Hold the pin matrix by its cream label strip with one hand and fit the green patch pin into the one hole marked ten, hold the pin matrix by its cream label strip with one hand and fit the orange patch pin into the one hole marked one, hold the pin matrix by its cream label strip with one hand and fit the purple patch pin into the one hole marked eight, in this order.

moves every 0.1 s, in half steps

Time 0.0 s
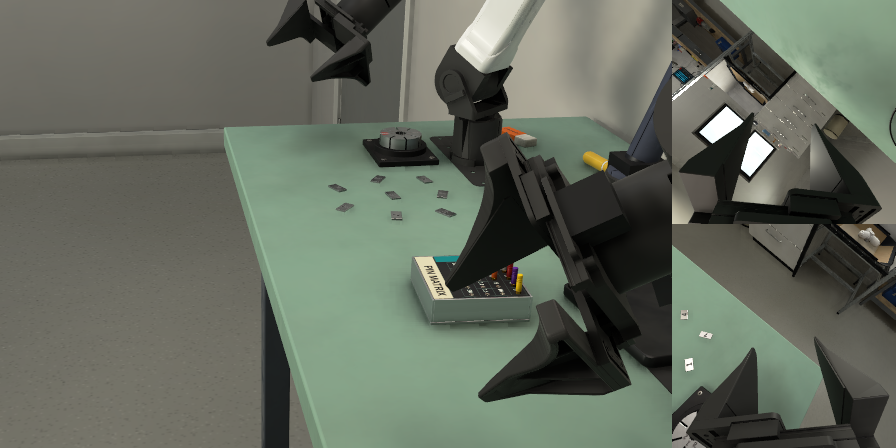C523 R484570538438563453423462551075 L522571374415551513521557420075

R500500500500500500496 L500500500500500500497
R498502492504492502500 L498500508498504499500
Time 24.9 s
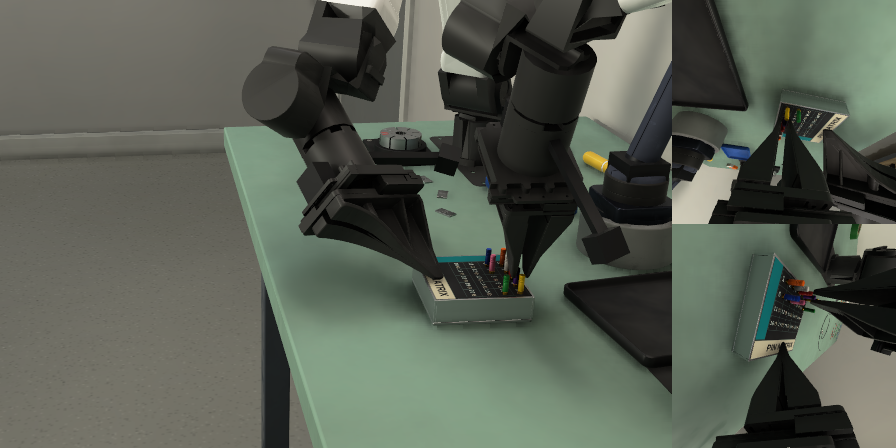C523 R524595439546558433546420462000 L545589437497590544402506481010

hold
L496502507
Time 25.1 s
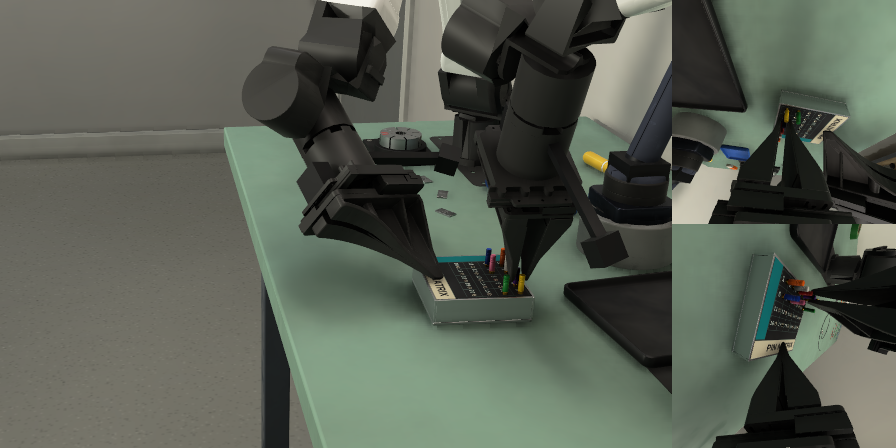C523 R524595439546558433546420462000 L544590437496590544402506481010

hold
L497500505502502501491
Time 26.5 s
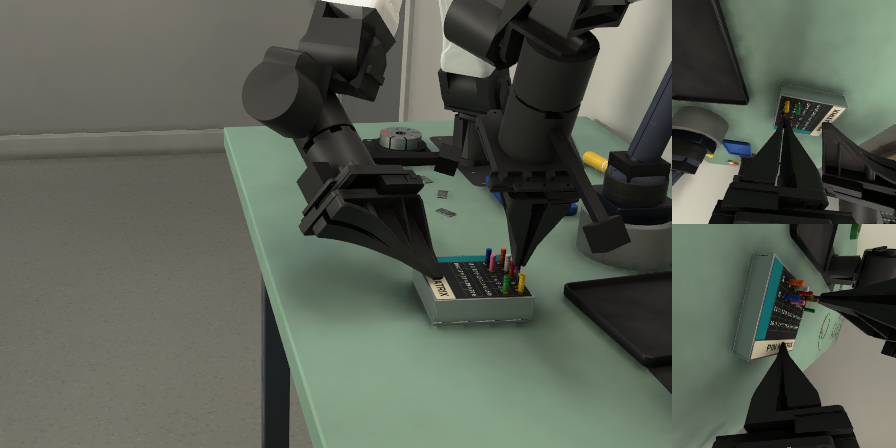C523 R524595439547558433546420462000 L544586438496589545402505481004

L500468500
L492470507
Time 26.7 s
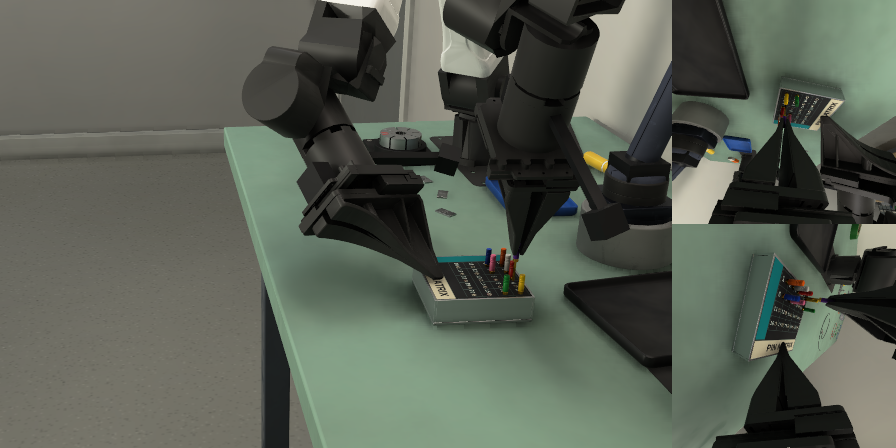C523 R524595439547558433546420462000 L544584438495589546402505481004

L485476510
L481488515499502497500
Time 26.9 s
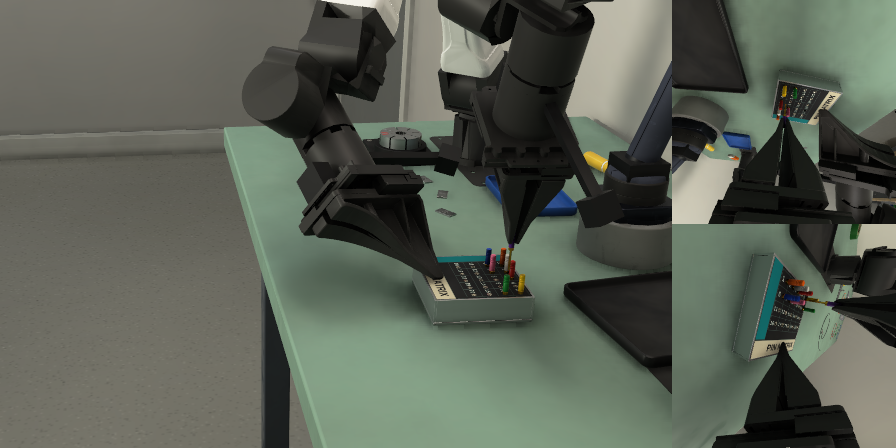C523 R524595439547558433546420462000 L542581439495589546402505481004

L482498517500502500500
L489506512
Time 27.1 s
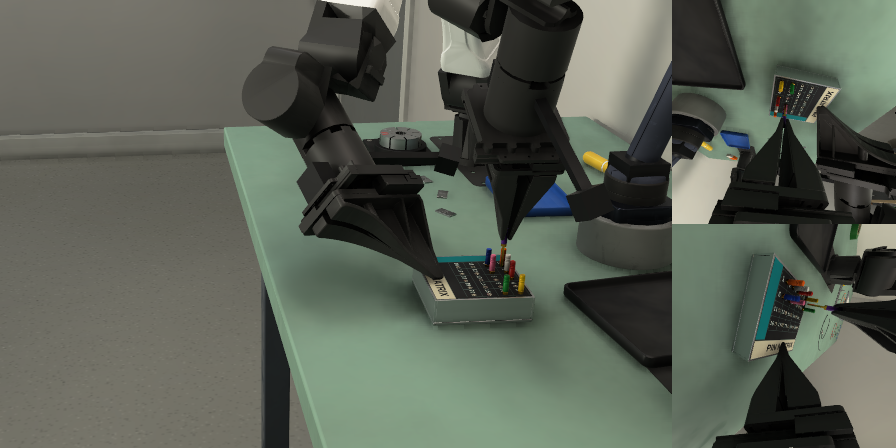C523 R524595439547558433546420462000 L541581440496589545402506481004

L494512508
L494510506
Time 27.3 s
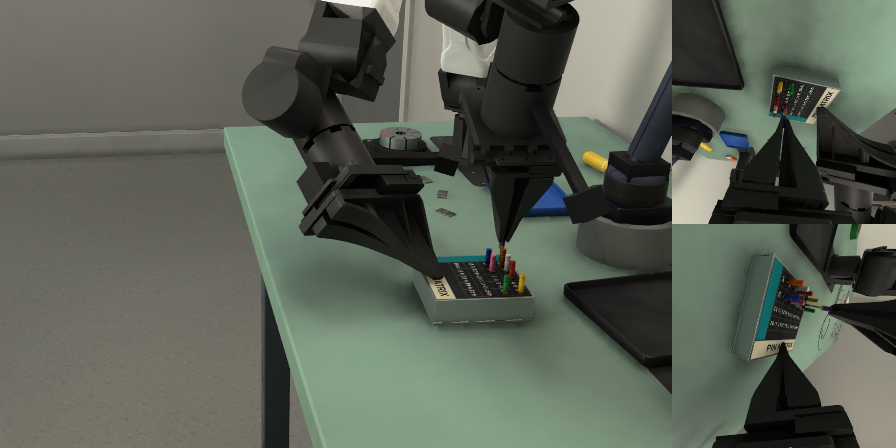C523 R524595439547558433546420462000 L541582440496589545402506481004

L497510505502502501500
L497508505
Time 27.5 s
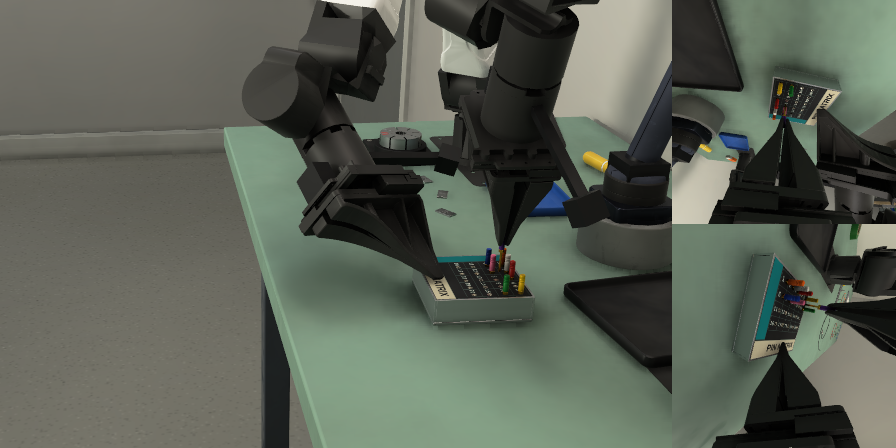C523 R524595439547558433546420462000 L541583440496589545402506481004

hold
hold
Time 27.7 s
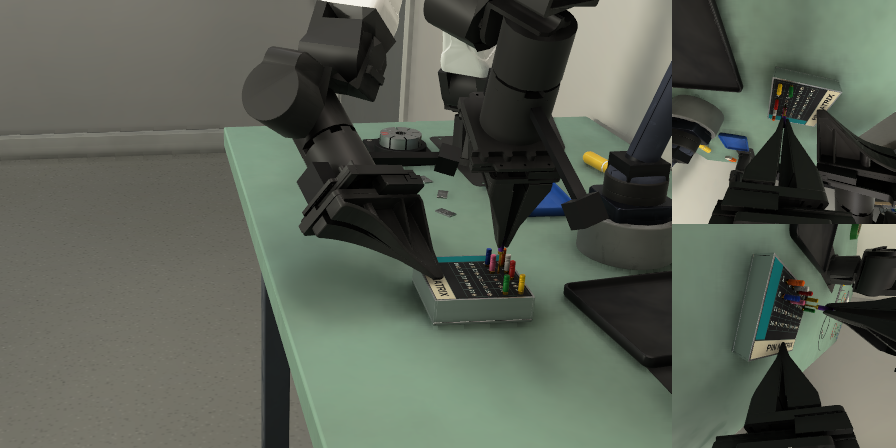C523 R524595439547558433546420462000 L541583440497589545402506481004

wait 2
L495502504
L495506504
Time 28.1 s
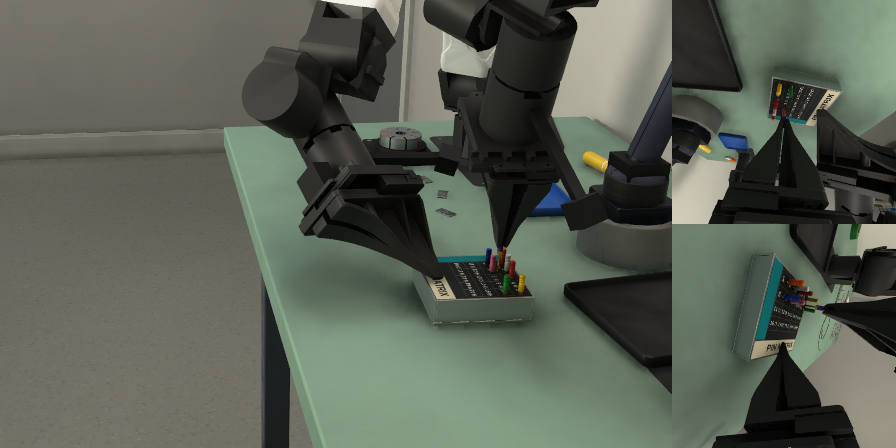C523 R524595439547558433546420462000 L541583440496589545402506481004

hold
L497508505
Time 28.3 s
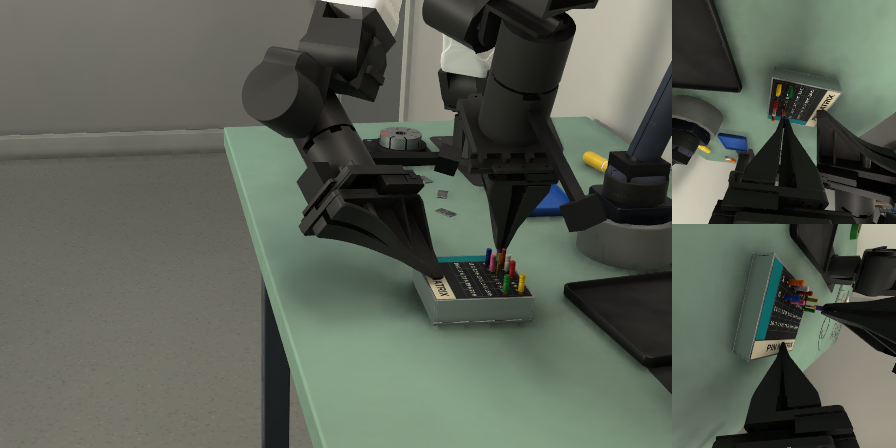C523 R524595439547558433546420462000 L540584440496589545402506481004

L497508505
L497508505
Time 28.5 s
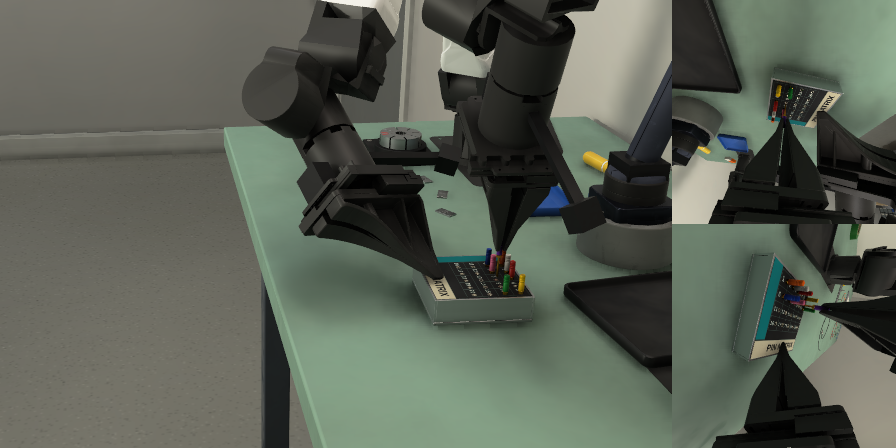C523 R524595439547558433546420462000 L540584440497589545402506481004

L497508505
L497508505
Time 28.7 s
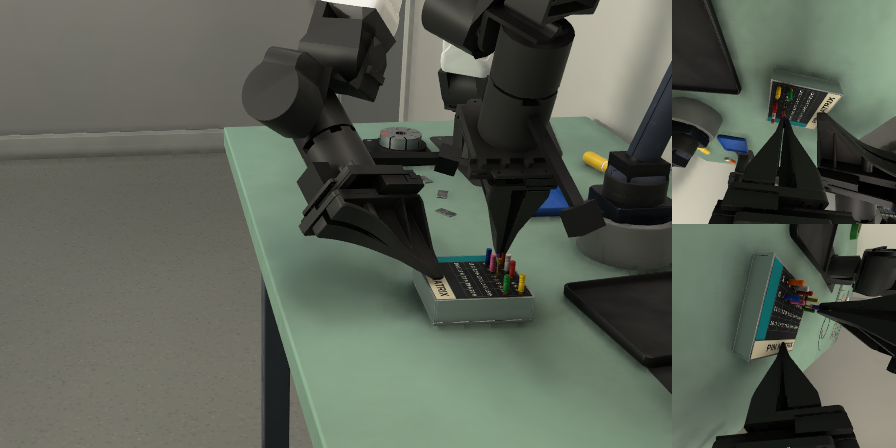C523 R524595439547558433546420462000 L540585441497589545402506481004

hold
hold
